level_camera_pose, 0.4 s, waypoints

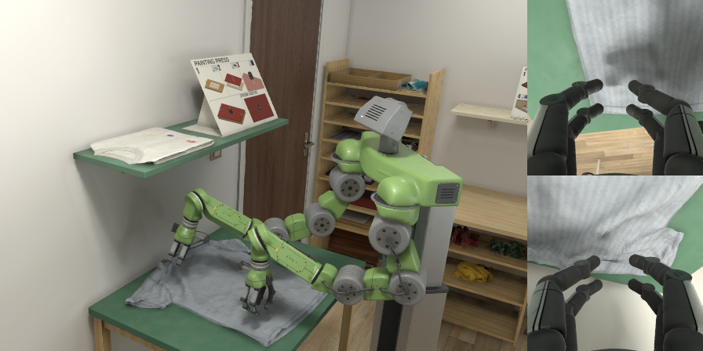R -275 934 1694, -31 95 4, -13 0 -99, 35, tips 18 -26 147, 18 26 147, -18 25 146, -18 -26 147. L 30 968 1458, 0 100 0, 64 0 77, 31, tips 18 24 147, 18 -23 146, -18 -23 146, -18 24 146. Base. Camera 1854, 2 33 94, 100 -5 0
R431733674469595504487500401035t500500500i500500500m500500500r500500500 L507742614500600500564500577031t500500500i500500500m500500500r500500500 B500500500

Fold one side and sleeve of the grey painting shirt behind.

L507742614500600500564500577032i500499501m500499500r500501500 B500484582
